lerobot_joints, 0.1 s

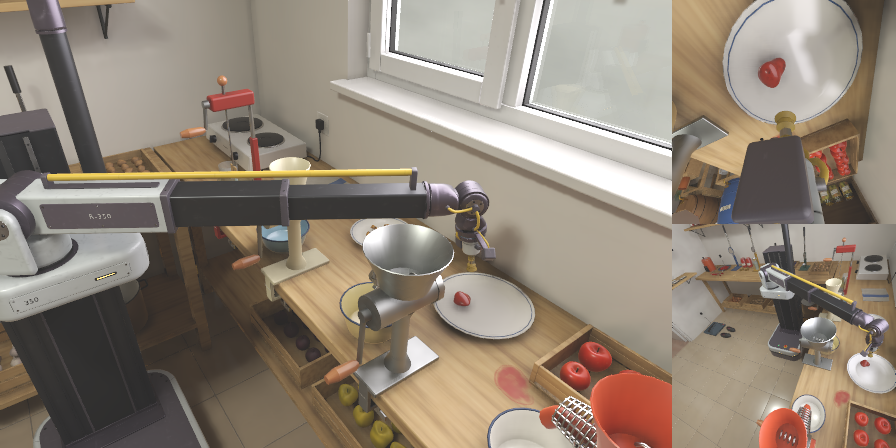R joints -57 90 223 277 0 -81 -112, 601 847 982, 9 13 -99, 18 97 14, 40. Torso joints 674. Camera 1165 73 1669, -70 48 -53, 56 83 -1
{"j1.pos": -57.0, "j2.pos": 89.9, "j3.pos": 223.3, "j4.pos": 277.1, "j5.pos": -0.2, "j6.pos": -80.9, "j7.pos": -112.1, "grip.pos": 100, "t1.pos": 674.3}

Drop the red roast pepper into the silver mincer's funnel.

{"j1.pos": -57.3, "j2.pos": 88.7, "j3.pos": 229.0, "j4.pos": 282.5, "j5.pos": -0.1, "j6.pos": -83.2, "j7.pos": -111.7, "grip.pos": 100, "t1.pos": 674.3}
